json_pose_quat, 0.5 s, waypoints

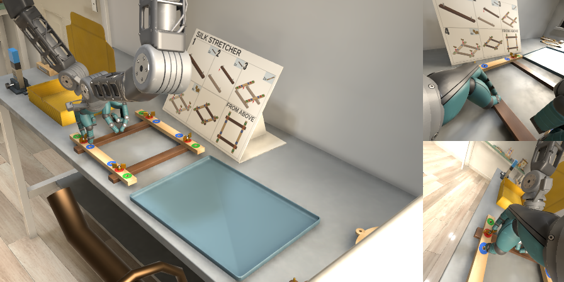R -99 30 851, 0 0 -100, -4 100 0, 23, tips 15 21 124, 15 76 126, 6 43 74, -10 40 66. L 16 66 824, -12 -62 -78, -98 18 0, 0, tips 20 -37 123, 17 -53 122, 7 -44 73, -10 -41 65. Base. Camera -456 -1268 1599, 45 74 -51, 85 -52 0
{"right": {"position": [-0.099, 0.030, 0.851], "rotation": [0.001, -0.018, 1.000, -0.002], "gripper": 0.023, "thumb": [0.015, 0.021, 0.124], "index": [0.015, 0.076, 0.126], "middle": [0.006, 0.043, 0.074], "ring": [-0.010, 0.040, 0.066]}, "left": {"position": [0.016, 0.066, 0.824], "rotation": [0.256, 0.602, -0.726, 0.213], "gripper": 0.000, "thumb": [0.020, -0.037, 0.123], "index": [0.017, -0.053, 0.122], "middle": [0.007, -0.044, 0.073], "ring": [-0.010, -0.041, 0.065]}, "base": [0.000, 0.000, 0.000]}

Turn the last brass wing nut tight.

{"right": {"position": [-0.105, 0.034, 0.851], "rotation": [0.001, -0.016, 1.000, -0.002], "gripper": 0.022, "index": [0.015, 0.073, 0.126], "middle": [0.006, 0.044, 0.075], "ring": [-0.010, 0.040, 0.067]}, "left": {"position": [0.014, 0.067, 0.815], "rotation": [0.253, 0.604, -0.727, 0.206], "gripper": 0.006, "thumb": [0.015, -0.032, 0.124], "index": [0.015, -0.062, 0.125], "ring": [-0.010, -0.041, 0.064]}}
